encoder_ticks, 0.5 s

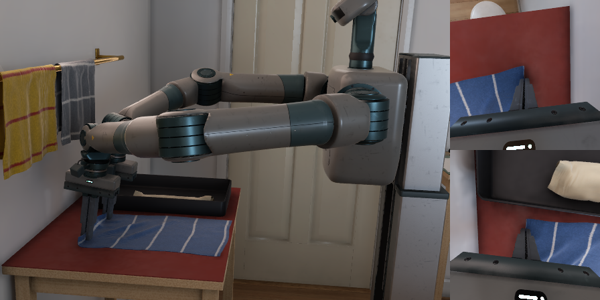R joints 93 -4 -114 55 101 -68 -32, 742 75 16, 13 0 -99, -99 0 -13, 2. L joints 88 32 -99 78 84 -74 -43, 744 230 18, 14 0 -99, 99 -1 14, 2. Torso joints 625. Base. Camera 275 1408 539, 10 -97 -23, -99 -11 3
3108,1997,746,2672,3192,1278,1685,2,3047,2416,917,2935,3005,1208,1557,2,625,0,0,2048

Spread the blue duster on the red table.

3110,2009,746,2682,3184,1282,1685,13,3044,2410,921,2929,3004,1212,1557,13,625,0,0,2048
